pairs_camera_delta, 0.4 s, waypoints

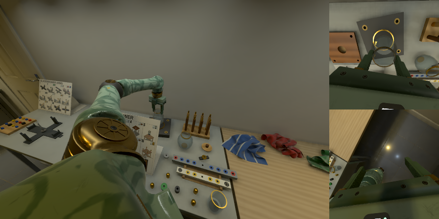R 430 348 -140, 33 67 66, 47 49 -73, 110. L -48 12 786, 0 83 55, 87 27 -42, 57. Base. Head 62 34. Camera 621, 0 -83 -56

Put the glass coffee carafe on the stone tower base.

R: position x=+0 y=+0 z=+0 | L: position x=-1 y=+13 z=+10 rotation rx=+0.2 ry=+0.0 rz=+0.0 grip=-10 | base forward=+0 left=+0 turn_left=+0.0 | head pan=-0.2 tilt=+0.0
